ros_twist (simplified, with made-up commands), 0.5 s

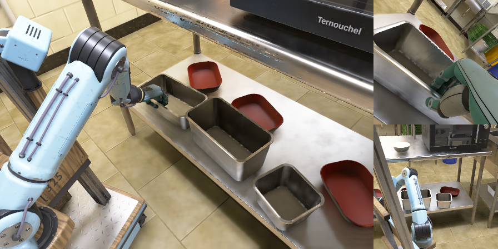R 300 606 92, 10 24 -97, 25 93 26, 9, tips 16 35 125, 21 57 126, 4 61 125, -12 57 122, -28 60 109. Camera 871 -132 866, -36 61 -71, 90 42 -10

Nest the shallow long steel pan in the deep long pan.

twist: {linear: {x: 0.000, y: 0.000, z: 0.000}, angular: {x: 0.00, y: 0.00, z: 0.00}}
gripper: {position: 0.000}
thumb: {thumb_x: -0.001, thumb_y: 0.003, thumb_z: 0.000}
index: {index_x: 0.000, index_y: 0.001, index_z: -0.001}
middle: {middle_x: 0.000, middle_y: -0.015, middle_z: 0.000}
ring: {ring_x: 0.000, ring_y: -0.008, ring_z: 0.000}
little: {little_x: 0.001, little_y: -0.009, little_z: 0.000}
